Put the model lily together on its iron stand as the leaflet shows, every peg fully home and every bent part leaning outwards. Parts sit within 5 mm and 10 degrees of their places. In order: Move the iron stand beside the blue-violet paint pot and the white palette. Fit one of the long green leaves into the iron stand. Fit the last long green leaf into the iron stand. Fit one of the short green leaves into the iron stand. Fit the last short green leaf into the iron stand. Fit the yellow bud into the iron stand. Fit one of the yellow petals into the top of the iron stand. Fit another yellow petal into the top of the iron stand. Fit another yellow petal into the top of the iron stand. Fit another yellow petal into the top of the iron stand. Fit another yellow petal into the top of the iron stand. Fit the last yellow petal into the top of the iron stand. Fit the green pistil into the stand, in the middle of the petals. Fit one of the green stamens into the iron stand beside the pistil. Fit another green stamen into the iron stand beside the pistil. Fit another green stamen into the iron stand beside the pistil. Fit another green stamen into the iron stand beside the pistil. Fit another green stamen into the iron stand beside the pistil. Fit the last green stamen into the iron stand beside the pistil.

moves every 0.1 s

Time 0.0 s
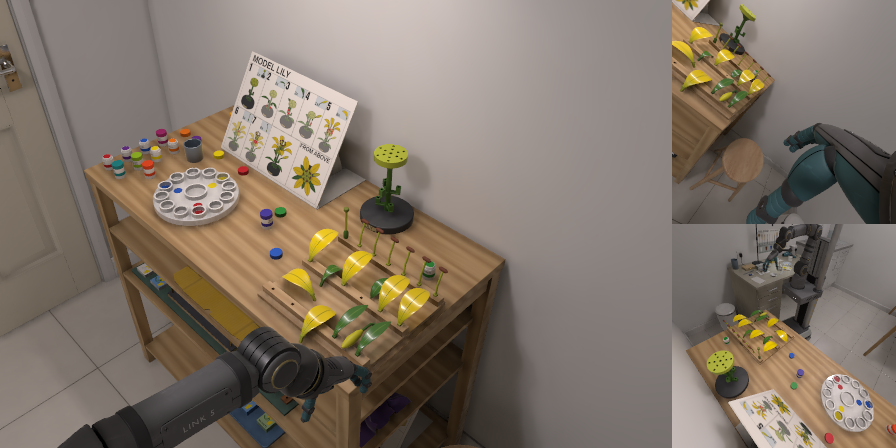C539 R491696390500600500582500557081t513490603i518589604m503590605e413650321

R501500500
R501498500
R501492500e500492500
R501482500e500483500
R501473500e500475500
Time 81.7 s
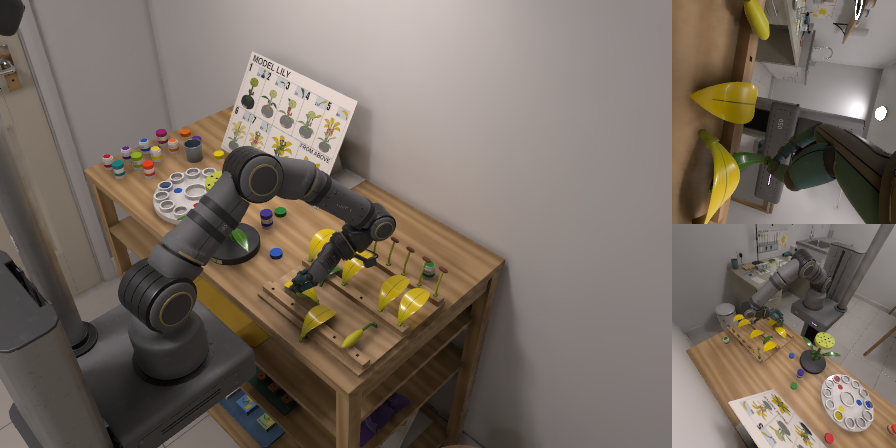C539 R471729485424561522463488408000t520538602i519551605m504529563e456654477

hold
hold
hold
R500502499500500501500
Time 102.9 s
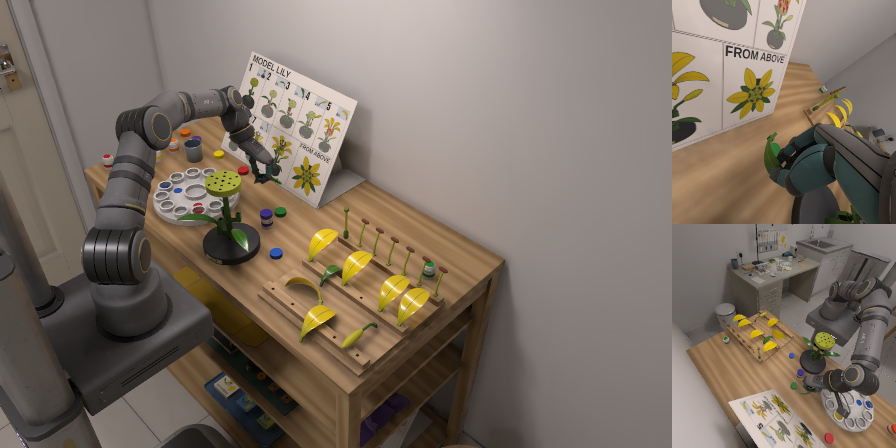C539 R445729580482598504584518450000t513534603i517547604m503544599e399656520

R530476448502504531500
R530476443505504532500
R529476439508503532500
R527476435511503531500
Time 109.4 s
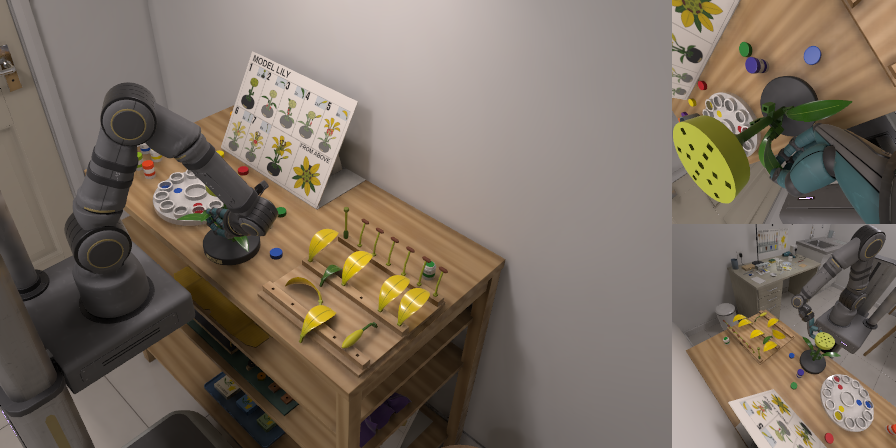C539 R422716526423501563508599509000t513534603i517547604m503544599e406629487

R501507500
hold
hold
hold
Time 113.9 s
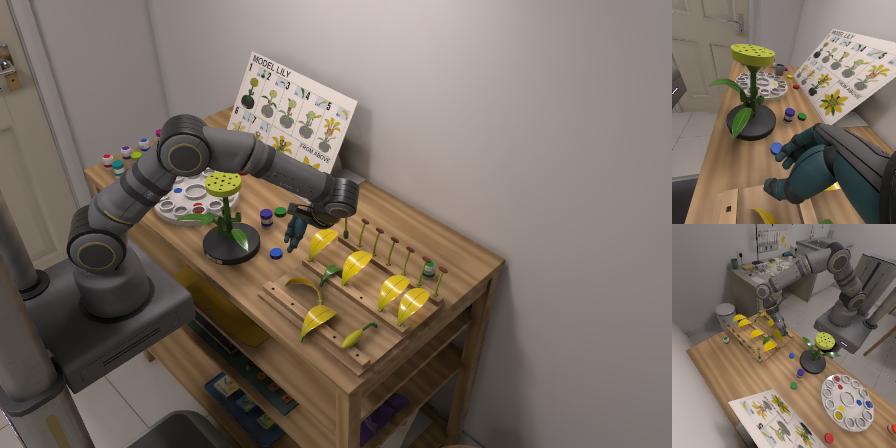C539 R469723508458588480483514597024t513521604i517557605m503557605e427643484

R523511490520469477500
R524511490520470477500
R524510490520470477500
R523511490519471477500
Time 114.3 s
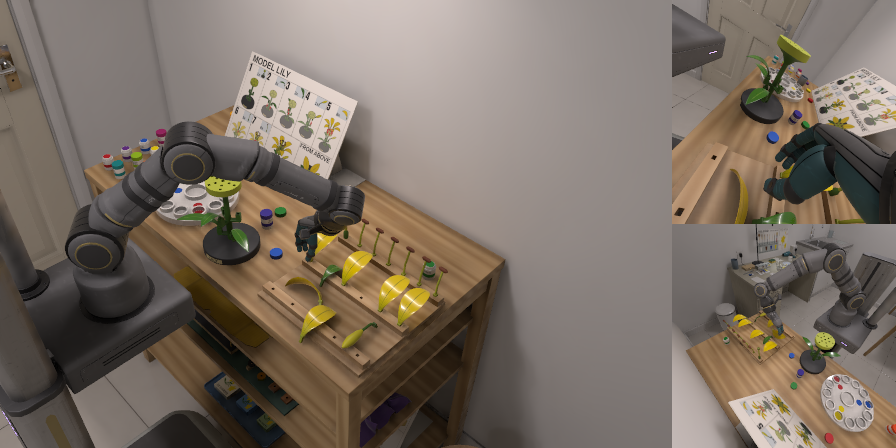C539 R477727505486599490454502589024t513521604i517557605m503557605e429645481

R521511490518473479500
R519510490516476481500
R517508492514479483500
R514507494512482486500
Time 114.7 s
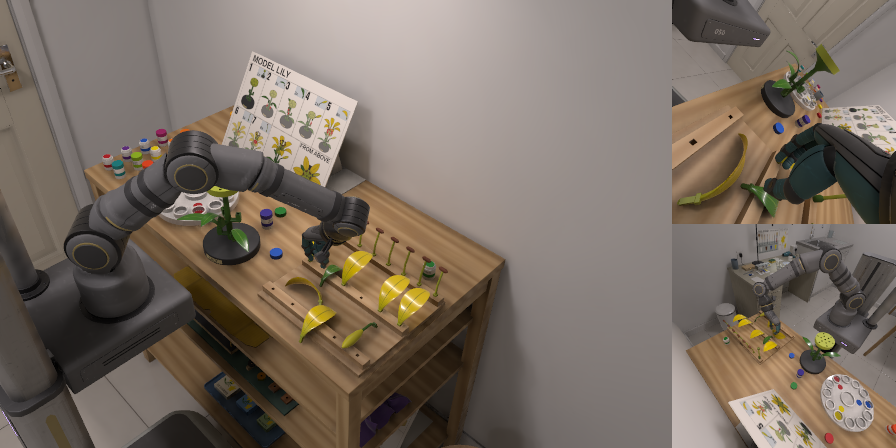C539 R484730503507600507432500574024t513521604i517557605m503557605e431647476

R509504496508488491500
hold
R502501499
hold
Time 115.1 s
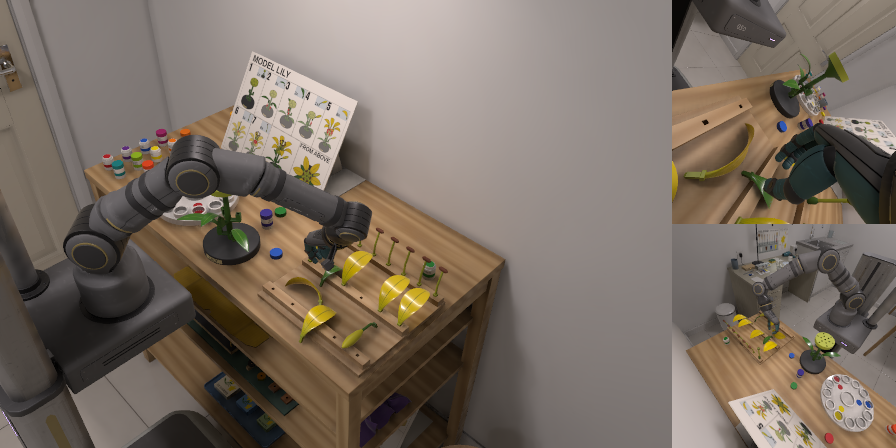C539 R486731502512598513427500568024t513521604i517557605m503557605e432648475

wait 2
Rt505502501m500496501
Rm501493498
Rt504502500m501493497
Rm501493497
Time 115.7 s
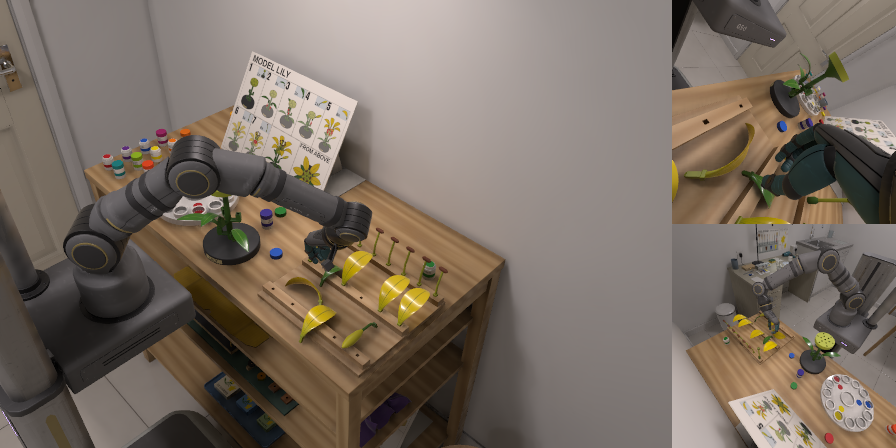C539 R486731502512598513427501568019t517523605i517557605m504551603e432648475

Rm500493497
Rm500494497
Rm500494496
Rm500494496
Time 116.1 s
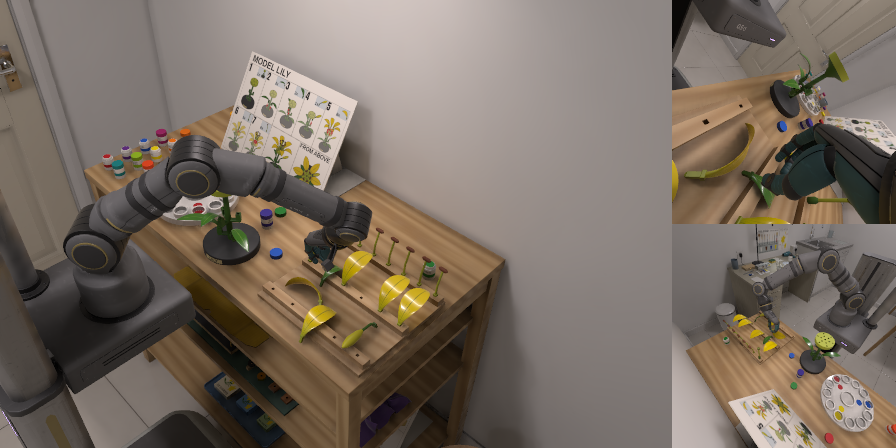C539 R486731502512598513427501568014t518523605i517557605m504543600e432648475

Rm500494496
Rm500494496
Rm500495496
Rm500495495
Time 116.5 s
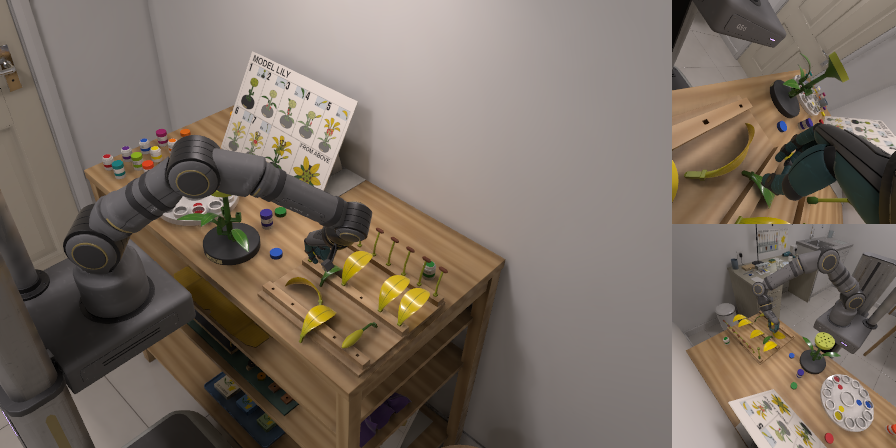C539 R486731502512598513427500568011t518523605i517557605m504536594e432648475

Rm500495495
Rm500495495
Rm500497496
Rm500496495
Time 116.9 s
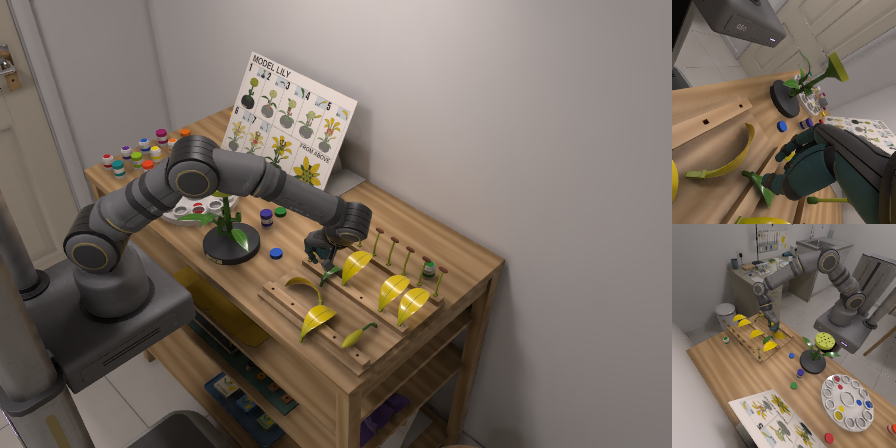C539 R486731502512598513427500568008t518523605i517557605m504530588e432648475

Rm500496495
Rm501496495
Rm501497495
hold
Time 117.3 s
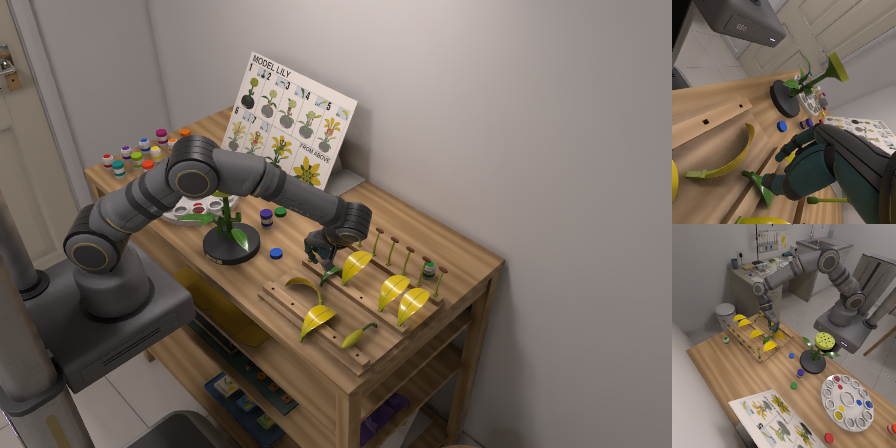C539 R486731502512598513427501568006t518523605i517557605m505526582e432648475

Rm500499497
Rm500500498
Rm500500498
Rm500500498
Rm500500498
Rm500500498
Rm500500498
Rm500500498
Rm500500498
R500501501
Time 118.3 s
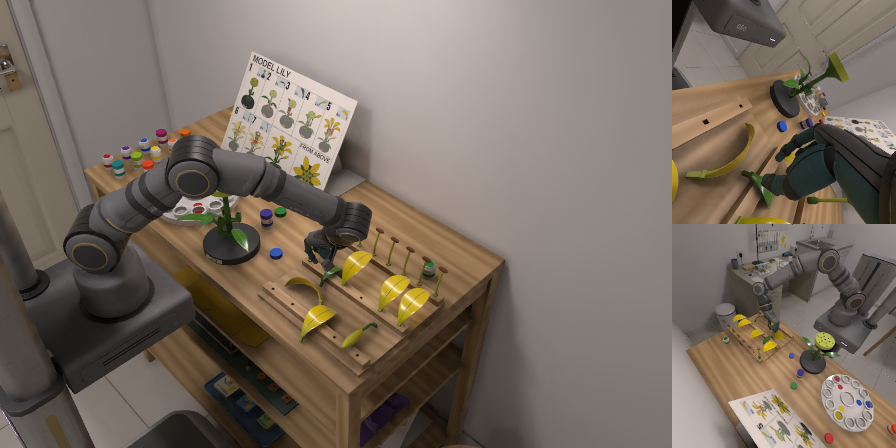C539 R486731502512598513427500568006t518523605i517557605m505525575e432648475

R501509501500499499500m500500498
R502519501
R503524502499498499500m500501498e509513505
R504525502e510514506
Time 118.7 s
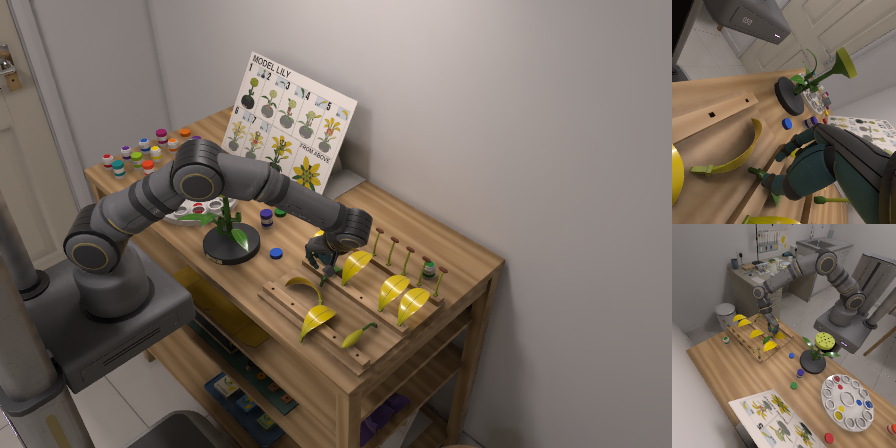C539 R486737503513598512426501567006t518523605i517557605m505525572e434650475

R503522503m500501499
R503519502m500500498
R502516502m500500498
R501513502
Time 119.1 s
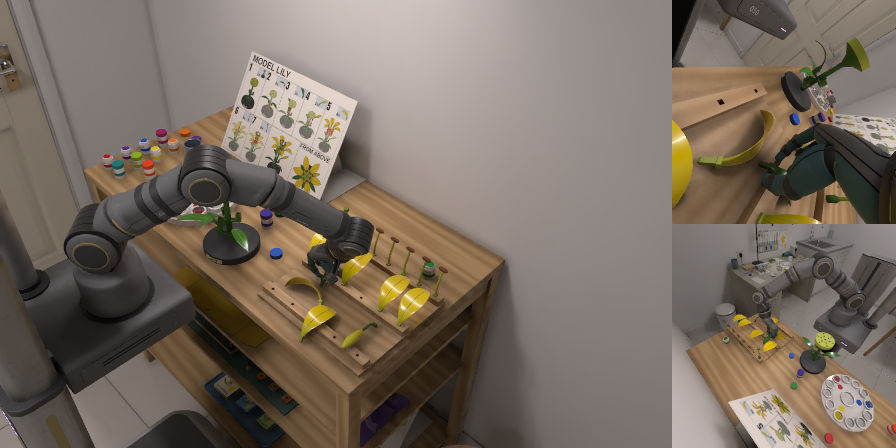C539 R487743503513598512426502567006t518523605i517557605m505526570e436654476

R501508501m500501498
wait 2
Rm500501498
R500500501
hold
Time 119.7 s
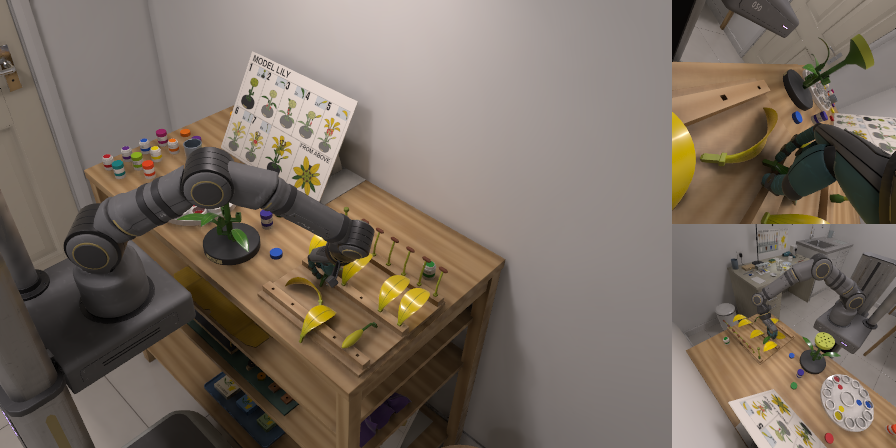C539 R487744503513598512426502567007t518523605i517557605m505527567e437655476

Rm500501498
hold
hold
Rm500501499
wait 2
Rt499505500i501497500
Rt500508499i501494499
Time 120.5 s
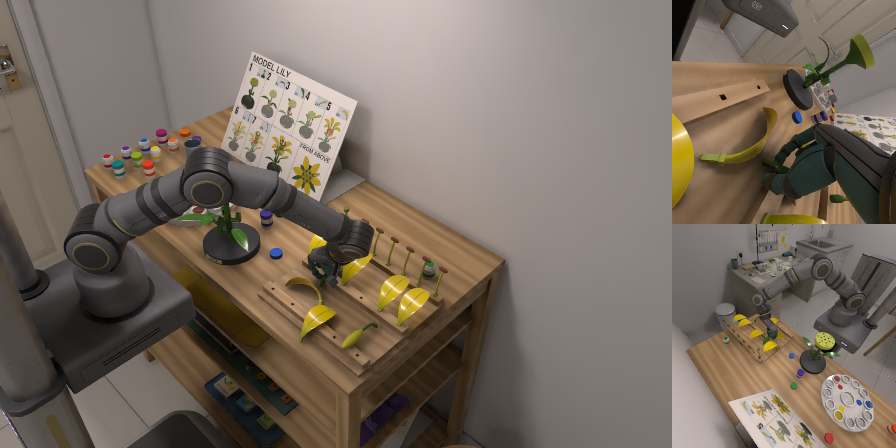C539 R487744504513598512426502567004t517525605i518556605m505529564e437655476

Rt500508499i501494499
Rt501509498i500494498
Rt501508498i500494498
Rt501509498i499494498
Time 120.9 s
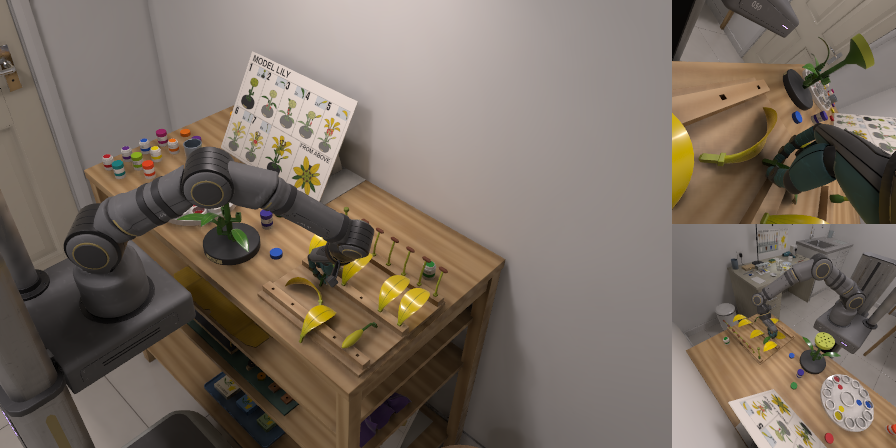C539 R487744504513598512426502567000t518533604i519551604m505529564e437655476

Rt501510497
Rt502510496
hold
Rt501508497
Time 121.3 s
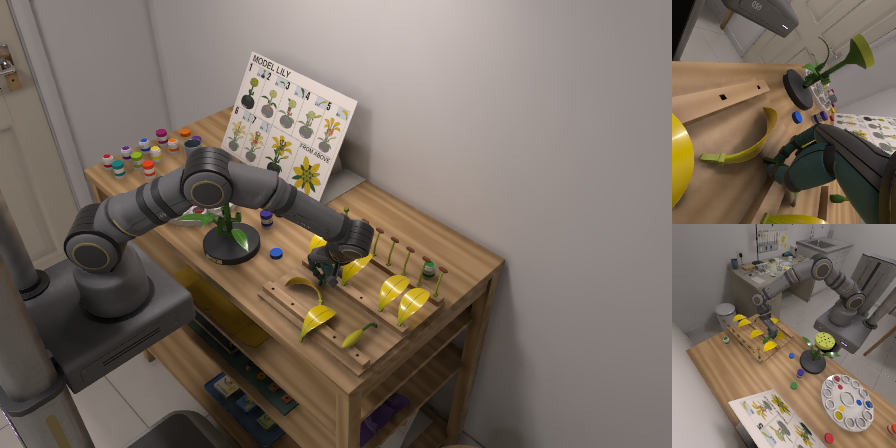C539 R487744504513598512426502567000t519535603i518552605m505529564e437655476

Ri500492497
hold
hold
R499490500
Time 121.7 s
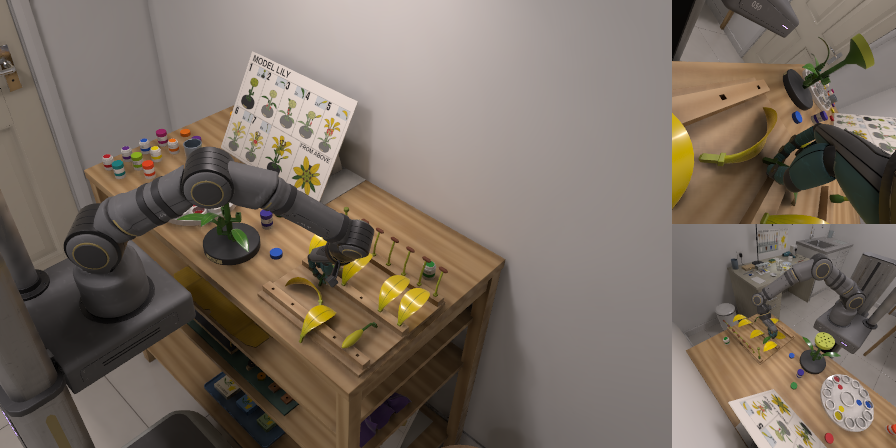C539 R487744504513598512426502567000t519535603i519552604m505529564e437655476

R499480500
R500472500
R500470500
R500471500
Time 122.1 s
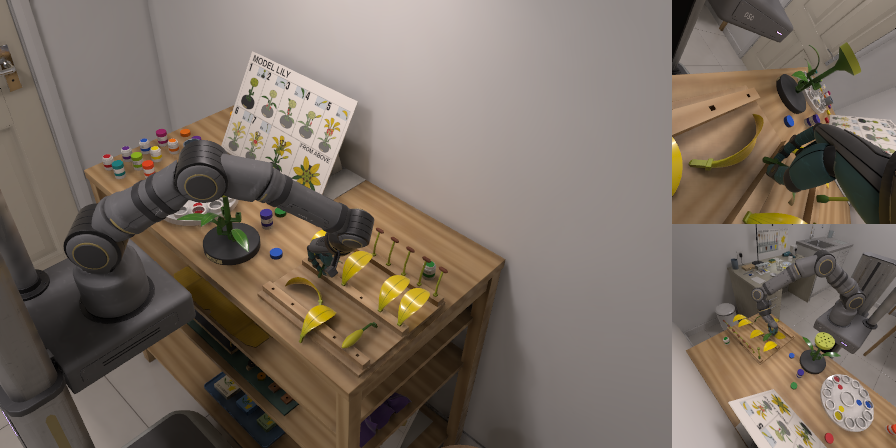C539 R487736504513598512426502567000t519535603i519552604m505529564e435652476

R500474500
R500482500
R500489501
hold
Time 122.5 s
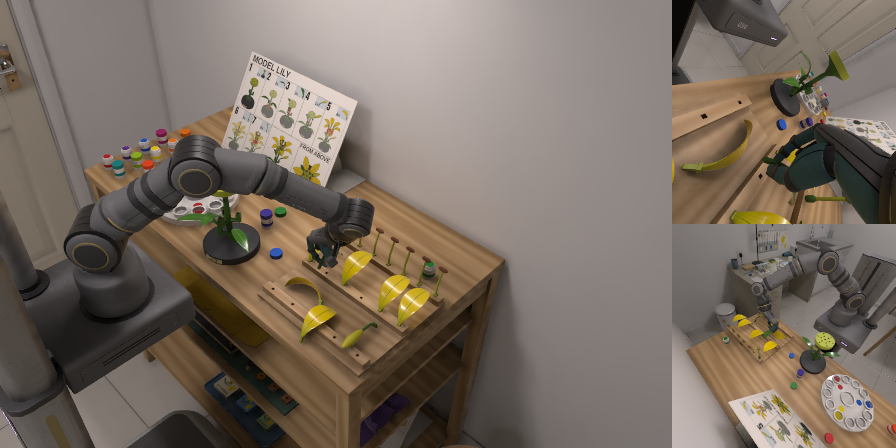C539 R487731504513598512426502567000t519535603i519552604m505529564e433649476

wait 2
R500500500
R501499499500501500500
R506494494496505498500
R512488488492510496500
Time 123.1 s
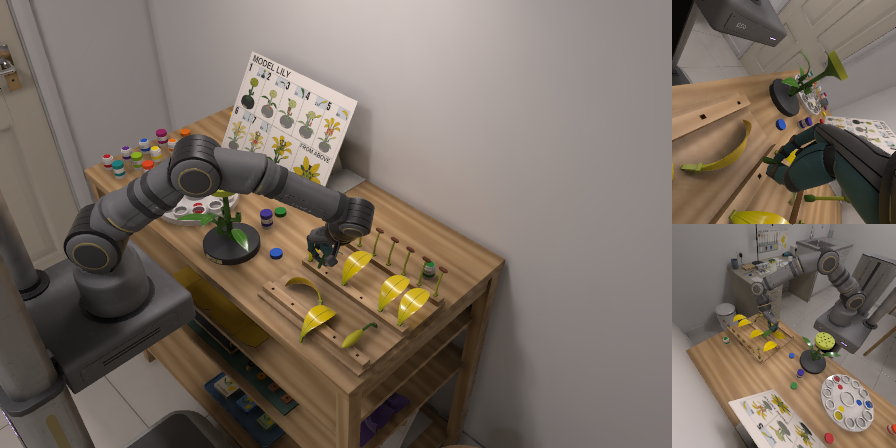C539 R487730503514598511426502568000t519535603i519552604m505529564e433649476

R518483482487515492500
R523482477483519490500
R528483472481523487500
R532486469481526485500
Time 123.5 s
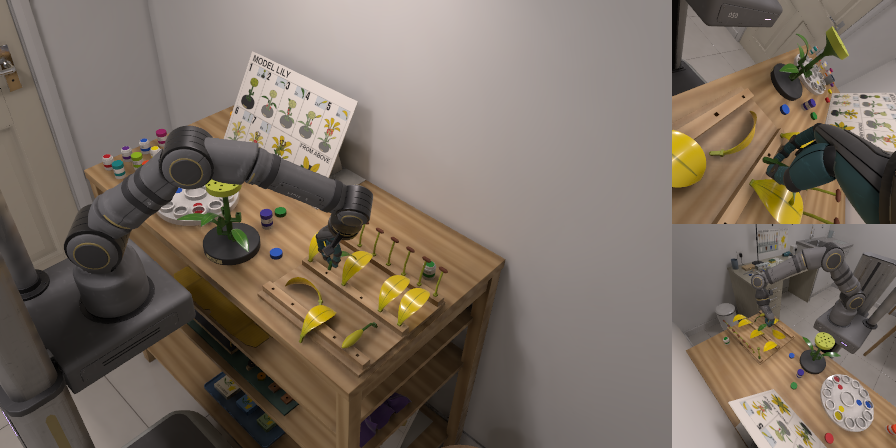C539 R494725496523597492441520578000t519535603i519552604m505529564e429644478

R534487468482527483500
R536488467483527481500
R537487469485527479500
R538486470487527477500
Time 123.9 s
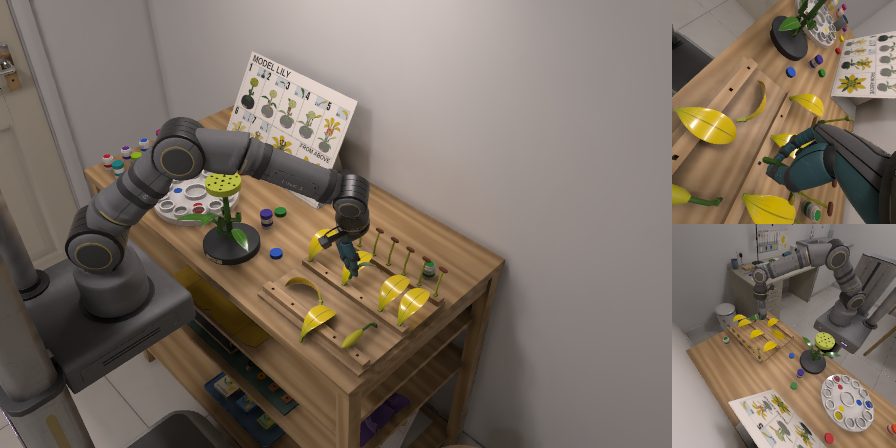C539 R505721485534588466471544585000t519535603i519552604m505529564e426642480

R538485473491527475500
R539484476494526473500
R540483479498524471500
R540482484501523470500
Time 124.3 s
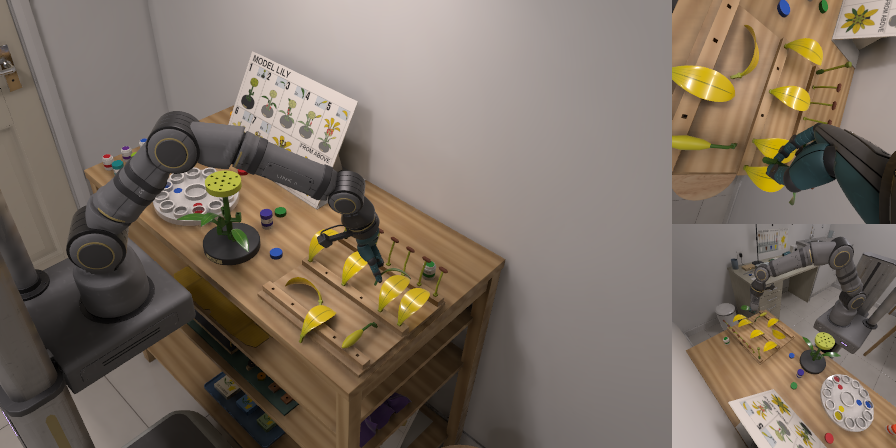C539 R517716476543574448509554584000t519535603i519552604m505529564e424640482

R539482490505520469500
R538483497509517469500
R534485501511513470500
R530487505513509473500
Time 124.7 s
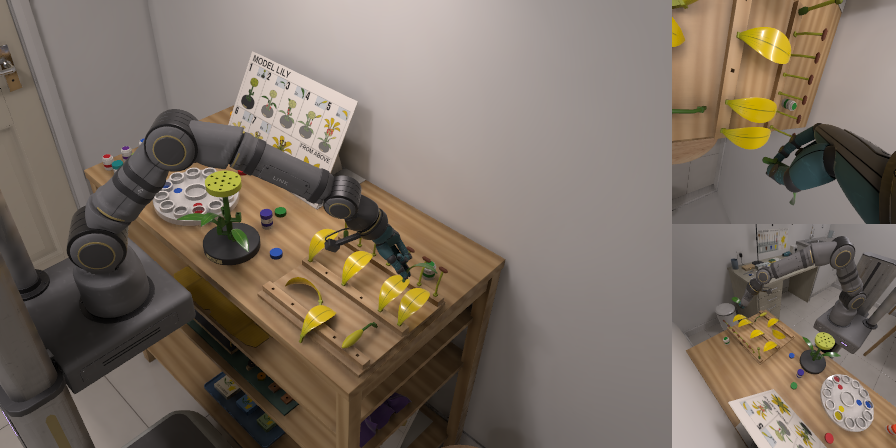C539 R530710474554562443541540582000t519535603i519552604m505529564e423639482

R524490508513505477500
R520492509512502481500
R517494510511499484500
R515494510511497485500
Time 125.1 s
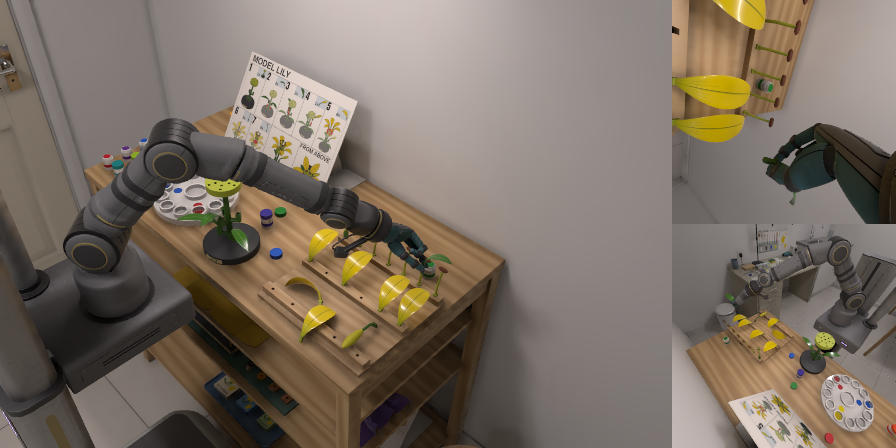C539 R537708476565555448551519584000t519535603i519552604m505529564e425640473

R513494511511495486500
R512494512511493486500
R511494513511489486500
R509494513510486486500
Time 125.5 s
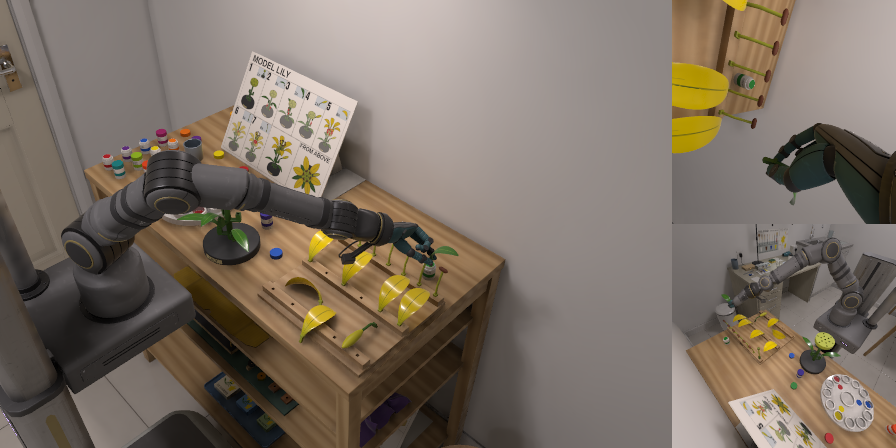C539 R541707480575551458547502588000t519535603i519552604m505529564e427646456

R507494513509481487500
R503494512508477487500
R497497509505473489500
R490501504502470490500
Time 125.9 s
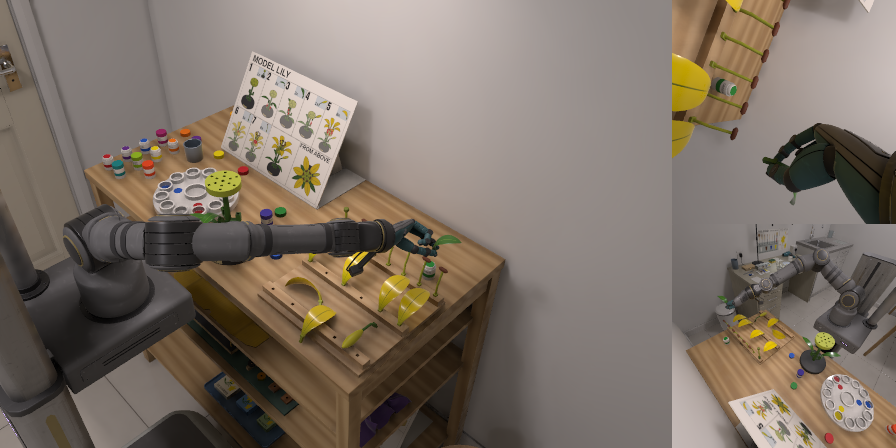C539 R543706486588543481526490596000t519535603i519552604m505529564e428663437

R483505498498468493500e490570461
R476510494494466495500e488556472
R469514489492465498500e487542480
R463517486490465500500e487527485
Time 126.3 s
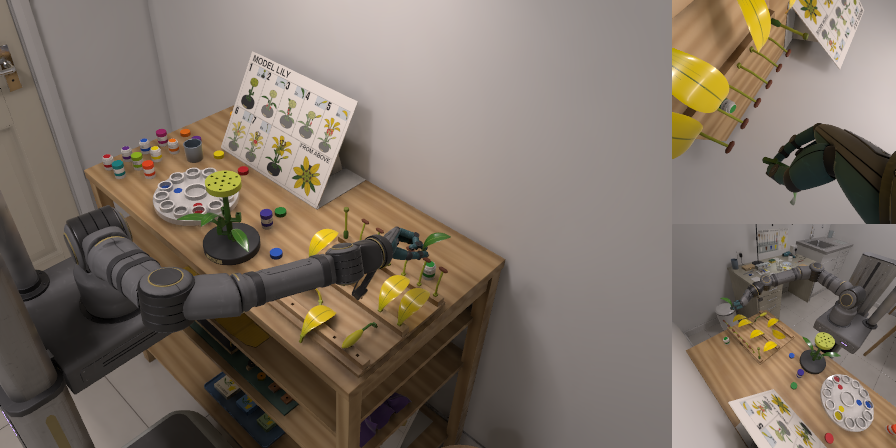C539 R537707485592537510492493599000t519535603i519552604m505529564e424681426

R458520480490466503500
R453522476489467506500
R448524471489467509500
R445525467489468511500
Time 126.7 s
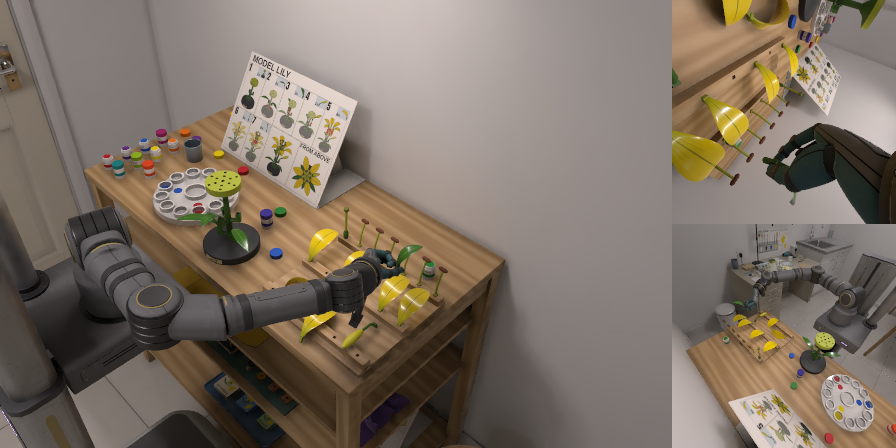C539 R523713478583543536459503591000t519535603i519552604m505529564e420685423

R443526464489470514500
R443527462490473515500
R447528464492476515500
R452530468494480515500
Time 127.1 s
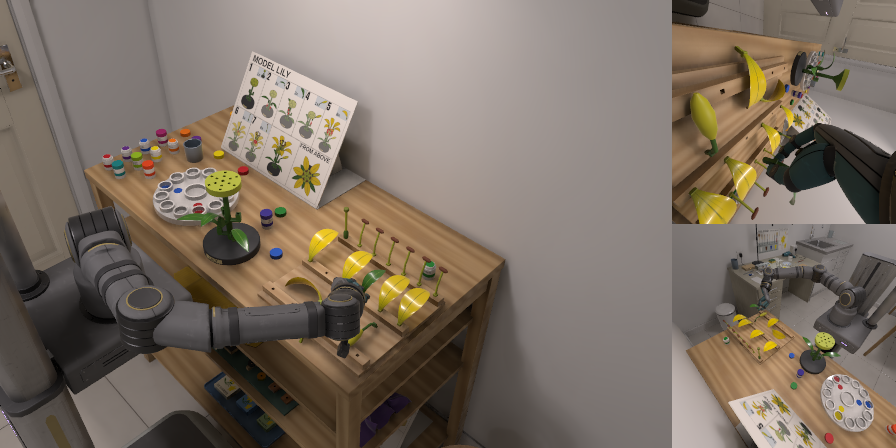C539 R505722467563557552434504575000t519535603i519552604m505529564e416684420

R463530476495484512500
R473529483496489510500
R483527490
R490524496499496504500
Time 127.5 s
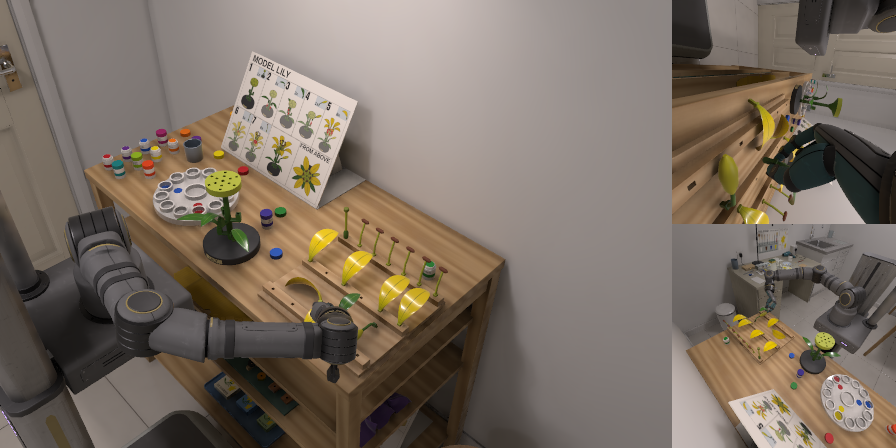C539 R495730461550565557425500566000t519535603i519552604m505529564e416686420

R495517499
hold
hold
hold
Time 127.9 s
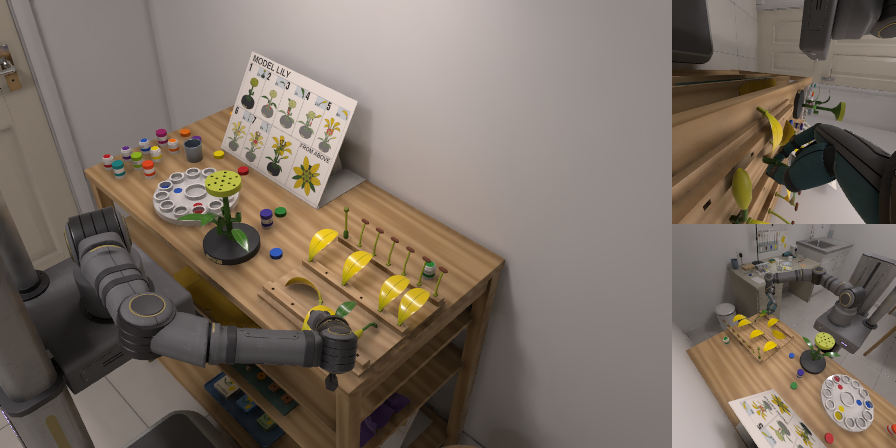C539 R494735460548566558424499564000t519535603i519552604m505529564e416688420

hold
hold
R500503500501500501500
R500506498502500501500
R500509497503500501500
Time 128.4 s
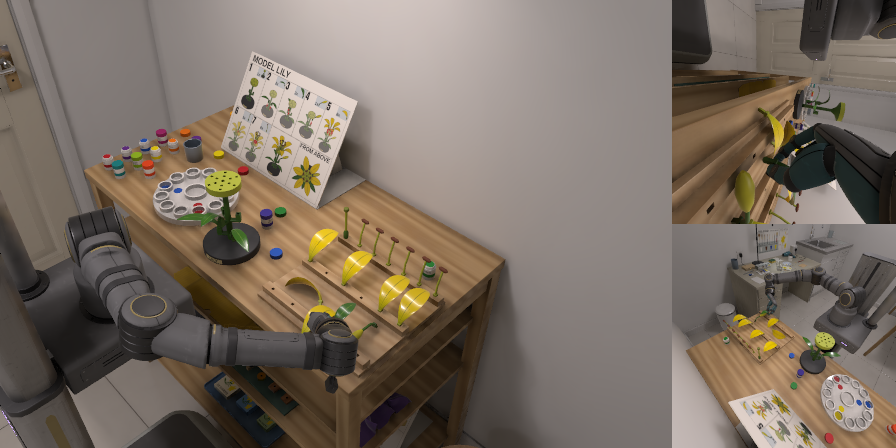C539 R493736460547566559423497564000t519535603i519552604m505529564e416688420

R500509497503501501500
R500508499
R500505501
R500504503
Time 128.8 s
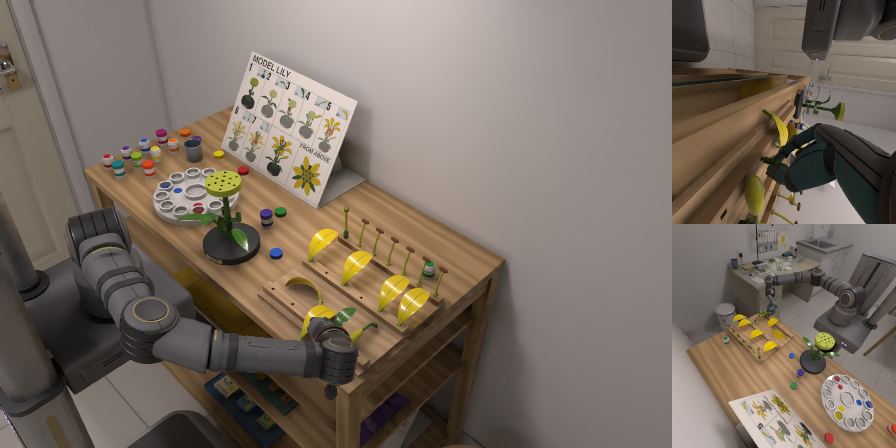C539 R493738460547565560424495565000t519535603i519552604m505529564e417691420

R501503504
R500503504
R501503504
R500503502
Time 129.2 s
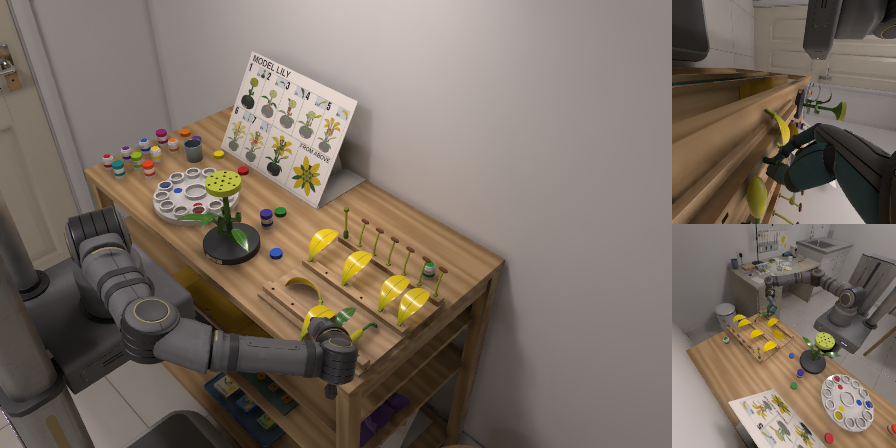C539 R493739461547565560424495565000t519535603i519552604m505529564e417691420

hold
hold
hold
hold
